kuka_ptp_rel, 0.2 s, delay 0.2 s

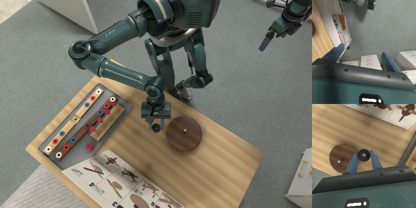R joints 84 92 -85 125 -111 81 70, 388 -439 158, 31 -22 -92, -58 -81 0, 35. L joints 111 36 -84 106 -69 103 -107, 398 123 312, 0 0 -100, 0 100 0, 110. Torso joints 379. Base. Camera 606 -571 965, -34 21 -91, 56 83 -2

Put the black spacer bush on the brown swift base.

R: PTP_REL {A1 1.28, A2 -9.25, A3 -2.55, A4 -2.55, A5 -1.20, A6 1.88, A7 7.11}
R: GRIP(26.0)
L: PTP_REL {A1 0.06, A2 -0.04, A3 0.03, A4 -0.12, A5 0.06, A6 0.08, A7 -0.05}
SET_torso({t1 -0.8})
